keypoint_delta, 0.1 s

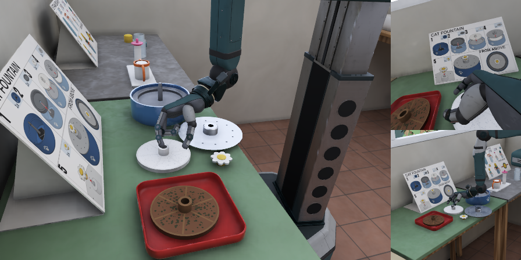R -35 393 608, -5 61 -79, -100 0 5, 26, tips 15 19 124, 15 75 125, 7 43 73. Camera 465, 2 50 86, 100 -4 0

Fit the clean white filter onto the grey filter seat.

R495499554489502498481503507t500500500m500500501
